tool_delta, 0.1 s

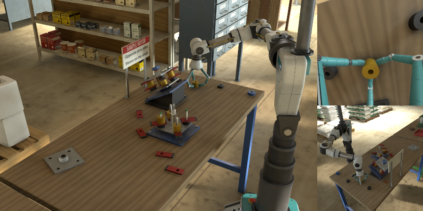R 223 1001 2070, 0 100 0, 21 0 -98, 32, tips 0 -21 165, 20 11 167, -20 12 167. Base. Camera 988, -1 48 88, 100 1 0

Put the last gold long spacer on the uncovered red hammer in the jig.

R499524454500500495485t500512494i484492492m517489491 B500500500
